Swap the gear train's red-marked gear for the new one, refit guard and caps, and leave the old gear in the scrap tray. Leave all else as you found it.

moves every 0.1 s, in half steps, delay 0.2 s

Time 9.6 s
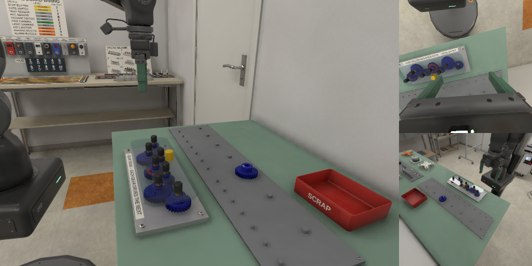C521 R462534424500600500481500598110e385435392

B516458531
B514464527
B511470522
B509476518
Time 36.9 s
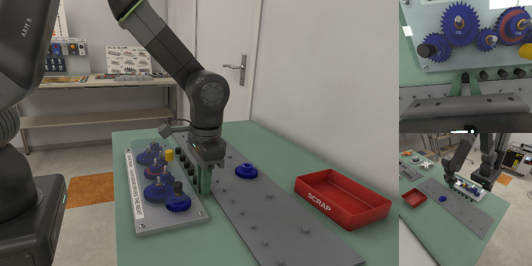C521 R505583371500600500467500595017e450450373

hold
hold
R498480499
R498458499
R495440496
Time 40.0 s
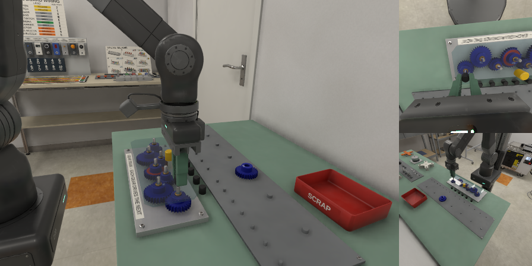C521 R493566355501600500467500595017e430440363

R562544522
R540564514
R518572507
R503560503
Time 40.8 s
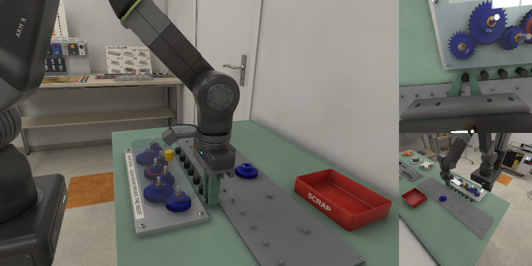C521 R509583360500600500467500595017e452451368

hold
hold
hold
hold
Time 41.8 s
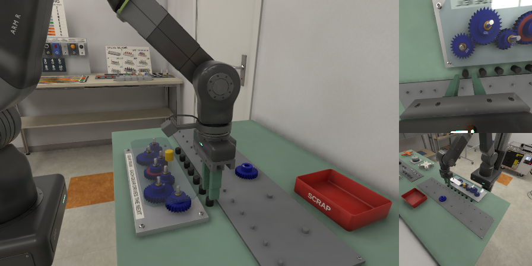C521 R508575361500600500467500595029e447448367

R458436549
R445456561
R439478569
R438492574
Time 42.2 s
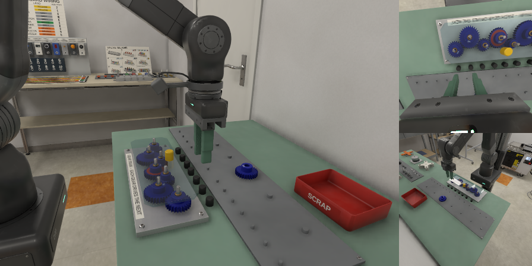C521 R502558368500600500467500595032e431440367

R438502574
R440514568
R459544544
R480570522
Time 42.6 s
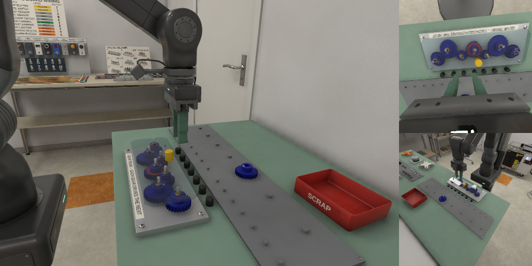C521 R489555383500600500467501595032e419437370

R494568508
R499548502
R498528499
R498514499
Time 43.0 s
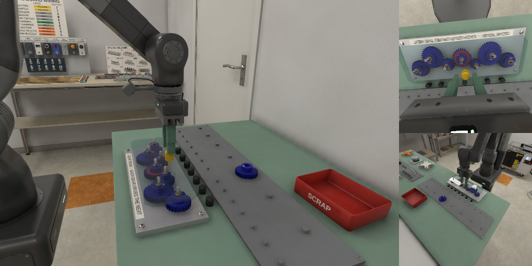C521 R483567389500600500467500595032e424439375

hold
hold
R500498500500500500468
hold
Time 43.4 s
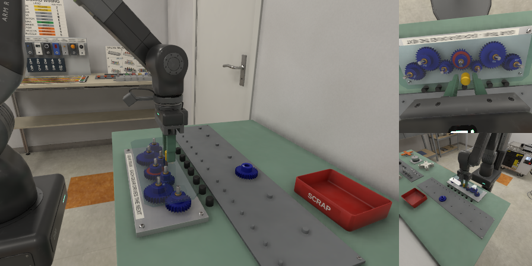C521 R483571389500600500467500595032e427440377

hold
hold
hold
hold
hold
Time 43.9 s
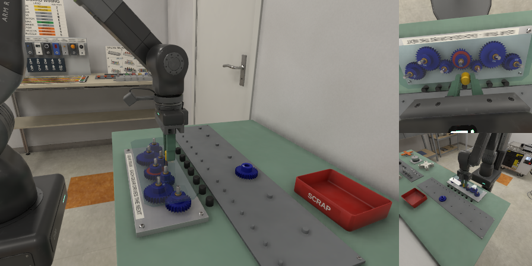C521 R483571389500600500467500595021e427440377

hold
R498488499
R498476499
R498466499
R503460503
R532464518
R564478536
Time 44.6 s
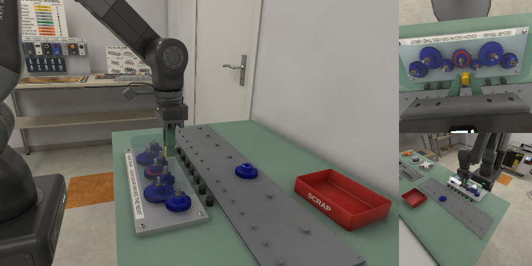C521 R483567389500600500467500595021e424439375

R583490544
R586496546
R586498546
R586498546
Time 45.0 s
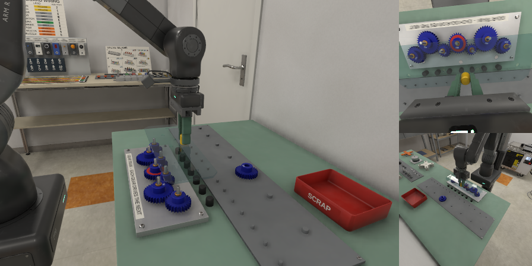C521 R493562395500600500467500595021e429441378

R585498545
R585498545
R585498545
R585498545
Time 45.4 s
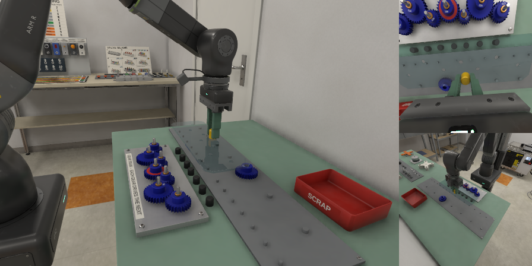C521 R514562407500600500467500595021e443449385

R585498545
R583500546
R583504546
R583512544
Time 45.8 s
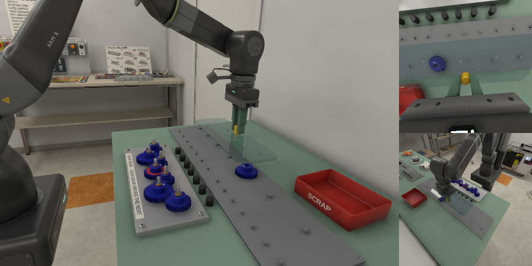C521 R533562417499600500467500595021e455459392

R580526541
R574538539
R556556530
R533568519
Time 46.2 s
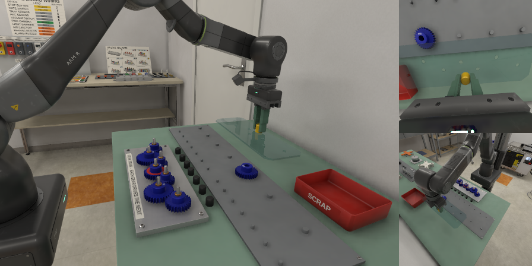C521 R551566427499600500467500595021e469475400

R514558508
R502540501
R497522497
R497512497500500500511
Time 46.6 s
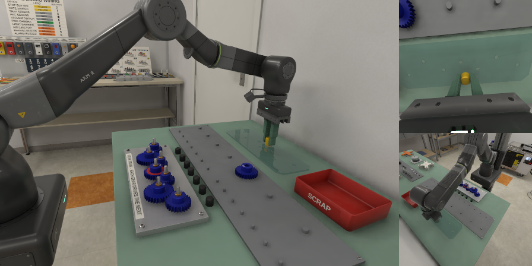C521 R560578432500600500467500595021e477489404

R498502499
R498500499
hold
hold
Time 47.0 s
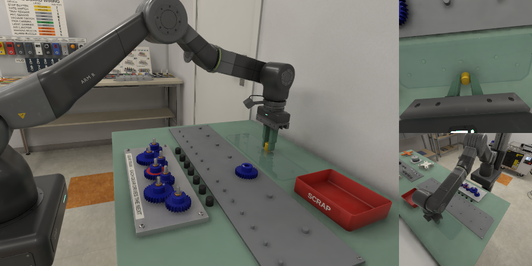C521 R560582432500600500467500595021e478490405

hold
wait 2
R498478499
R495456496500498500507
R477436487500488500500
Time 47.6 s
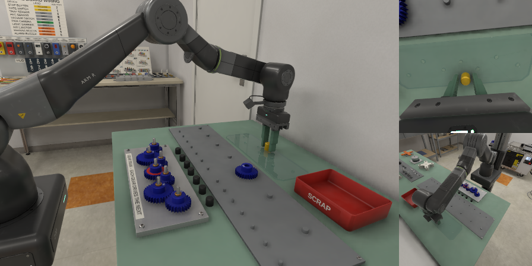C521 R560583432500600500467500595032e478491405

R456430475500478500500
R432442463500474500500
R415466455500472500500
R409484450500472500500
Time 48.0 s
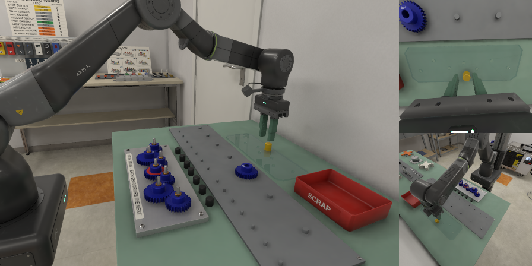C521 R555571429500600500459500591032e472480402

R408494449500472500500
R406498448499472502500
R405498449499474502500
R406498450500474500500
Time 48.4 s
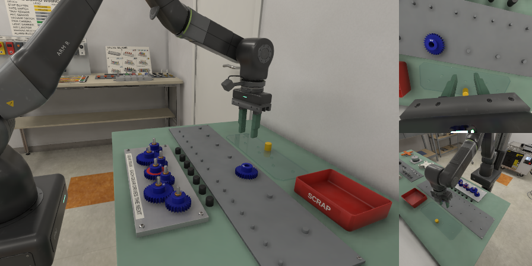C521 R537566419501600500441500581039e459463394

R406498450500472500500
R408498449499472502500
R408498449499472502500
R406498450500472500500
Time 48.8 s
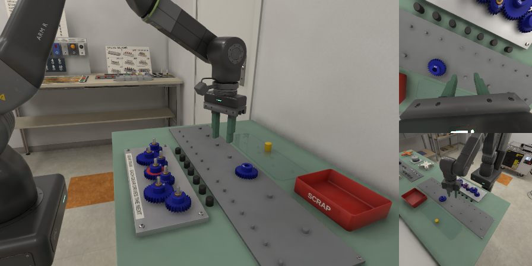C521 R517566408501600500426500567039e446451387

R405500449500474500500
R405500449499474502500
R408500449499472502500
R411504451500472500500
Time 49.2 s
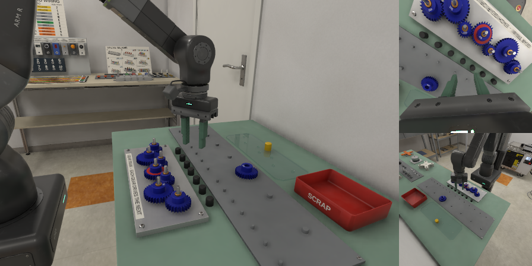C521 R496566397501600500413500550039e432443379

R418514455500476500500
R449526471499486502500
R482536491499494502500
R500538500
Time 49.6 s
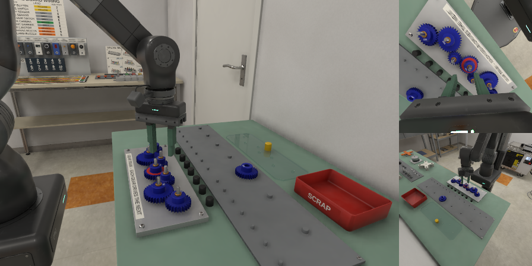C521 R477568386501600501405501531039e420438372

R500532500
R500520500
R500510500
hold
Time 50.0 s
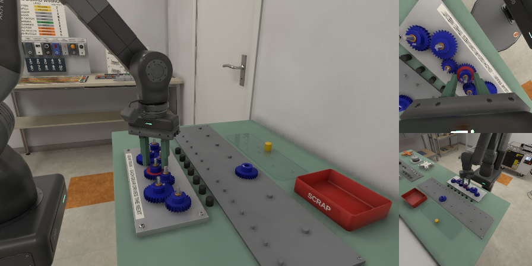C521 R475575384500600500404500529039e425440375

hold
R500500500500500500461
hold
hold
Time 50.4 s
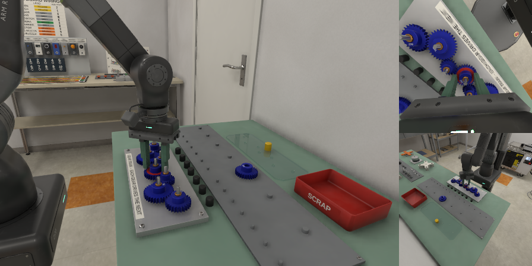C521 R475577385500600500404500529039e426440376

hold
hold
hold
hold
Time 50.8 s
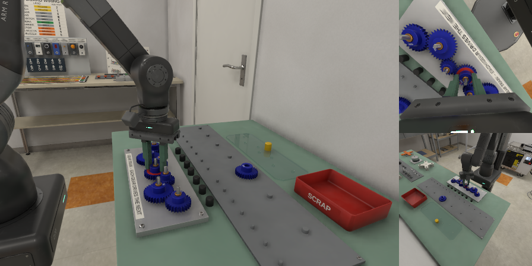C521 R475577385500600500404500529029e427440376

hold
R498484499
R498468499
R498458499
R498454499
R498454499
R503456500
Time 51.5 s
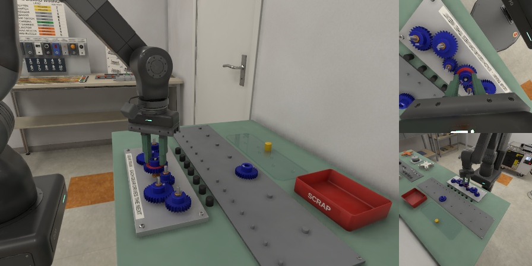C521 R475573385500600500404500529029e421438373

R528452494
R557450487
R585468481
R600490478
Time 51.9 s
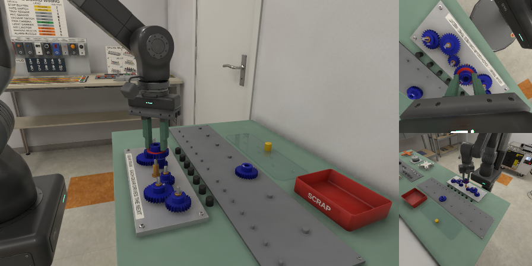C521 R478561384500600500404500529029e415436369

R607500476
R607500476
R605498474
R604498476
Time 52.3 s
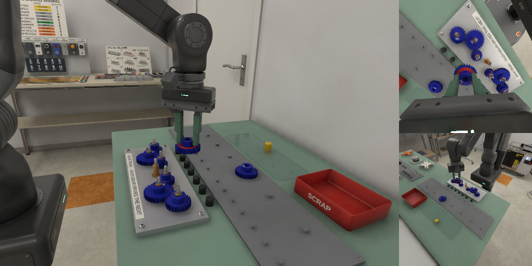C521 R498557380499600500404499529029e428440371

R606500477
R606500477
R604498476
R604498476
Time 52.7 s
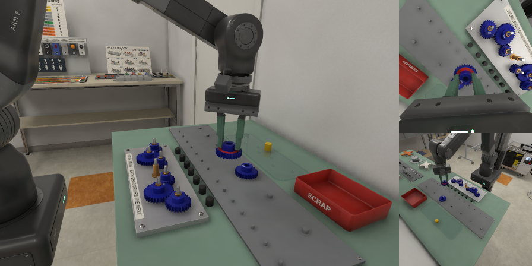C521 R522557375499600500404499529029e445447372

R604498476
R604498476
R604498476
R604500476
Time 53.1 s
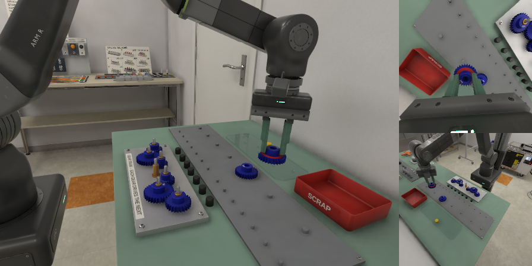C521 R545557370499600500404499529029e462458371

R604504476
R600510478
R581526483
R556540488
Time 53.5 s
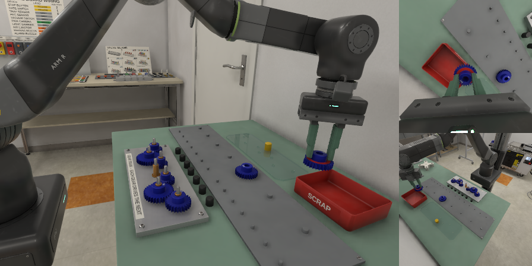C521 R569558365499600500404499529029e479476370

R528536494
R507522498
R497508500
hold
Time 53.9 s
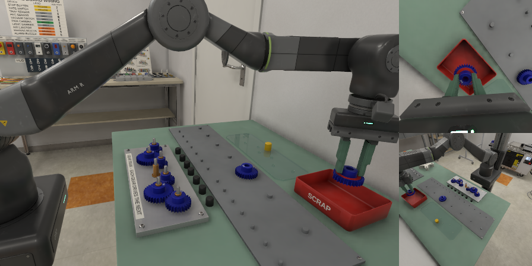C521 R582565362499600500404499529029e490493369

hold
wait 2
R497496503
hold
R497498503
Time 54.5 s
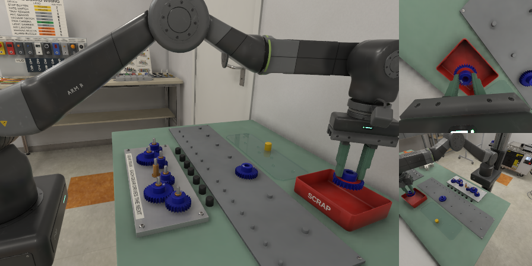C521 R582566362500600500404500529029e490493369

hold
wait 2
R497510500
R497524500
R497538500
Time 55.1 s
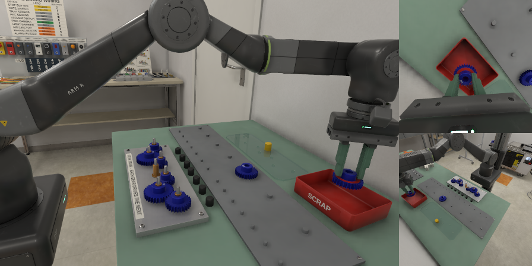C521 R582567362500600500404500529029e490493369

R497546500
R499544502
R499534502
R497518500
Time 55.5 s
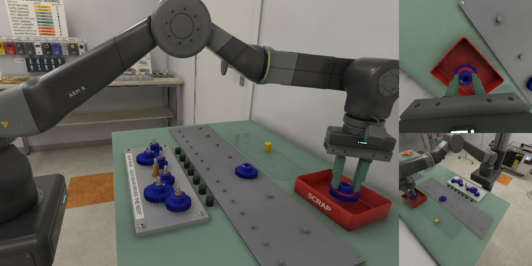C521 R582574362500600500404500529029e492495369

R497508500500500500510
hold
hold
hold
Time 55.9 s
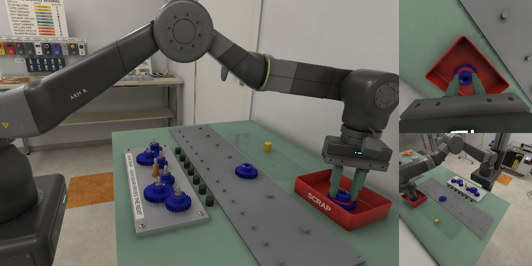C521 R582580362500600500404500529029e492497369

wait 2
R497478500
R497458500
R497444500
R492446504
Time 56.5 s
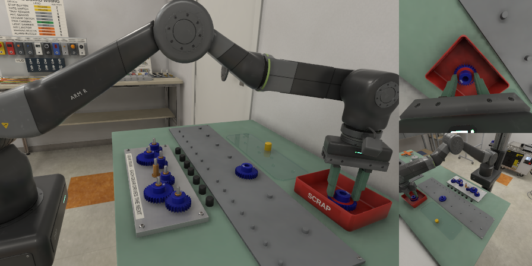C521 R582579363499600500404499529039e492497369

R460458524500502500500
R427474546
R407486558500502500500
R406496560500502500500
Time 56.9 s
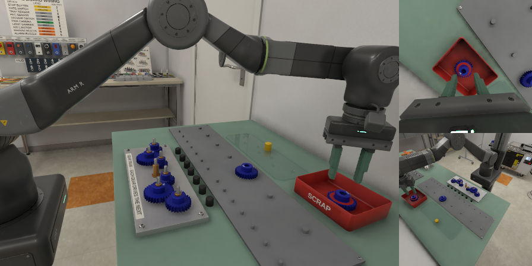C521 R579568364500600500404500530039e488489370

R406498560500502500500
R406498560500502500500
R407498558500502500500
R408500557500502500500
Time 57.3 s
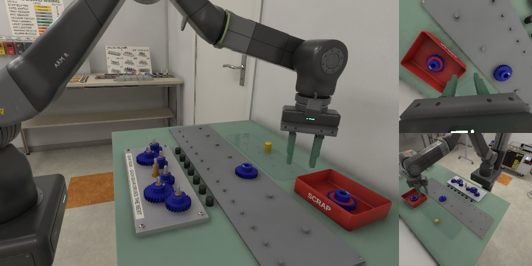C521 R559567377500600500405500531039e474470375

R419508550
R433516541500502503500
R461520523
R487518507
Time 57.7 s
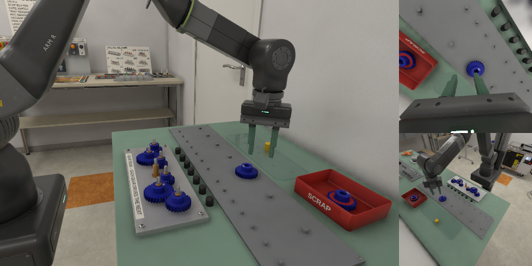C521 R539568389501600500405501532039e461459380

R497512500500500500500
R500504500
R498500499
hold
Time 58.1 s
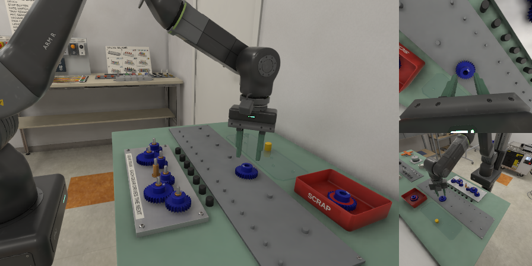C521 R535571392500600500406500533039e460459382

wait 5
R498498499
hold
hold
hold
R498510499
R497522497
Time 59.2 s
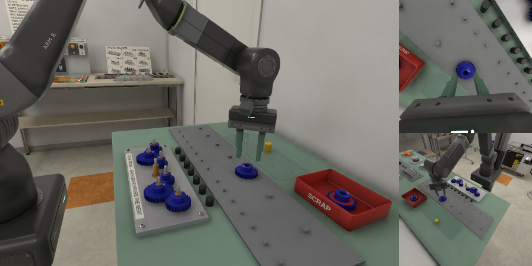C521 R535572392500600500406500533039e460459382

R497530497
R498530499
R500522500
R497510500
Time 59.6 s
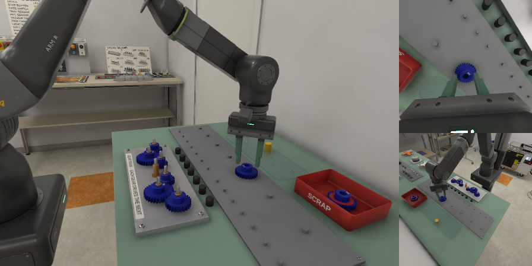C521 R534576391500600500406500533039e461460382

R497502500
hold
hold
R500498500500500500461
hold
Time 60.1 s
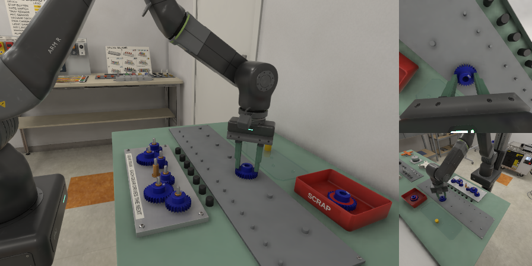C521 R534579391500600500406500533039e463462383

hold
hold
hold
hold
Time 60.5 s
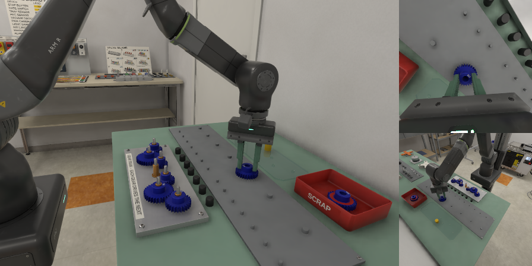C521 R535579391500600500406500533029e463462383

R498490499
R498474499
R488450498
R471428497
R445424495
R419438492500498500500
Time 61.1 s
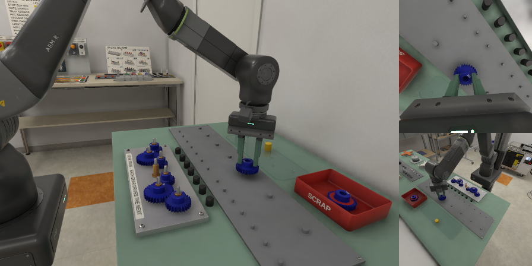C521 R534574391500600500406500533029e460459382

R401460489
R394478489500498500500
R391488489
R391494489500498503500
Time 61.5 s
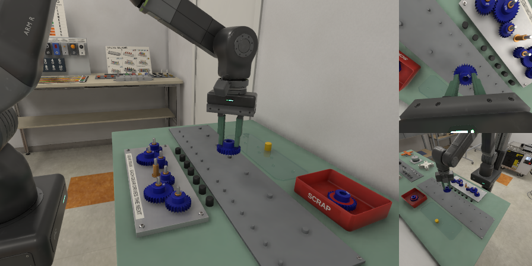C521 R518561389501600500405501532029e444448378

R388498489
R388500489500498500500
R398504490500498500500
R412508491
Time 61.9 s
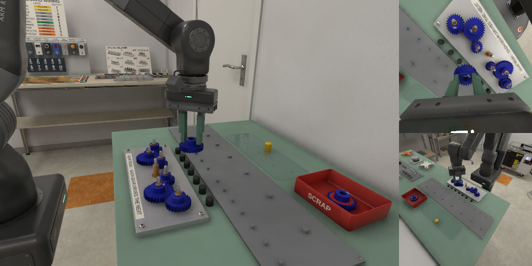C521 R494560387500600500405500531029e426440373

R441512494
R473514496
R496512499
hold
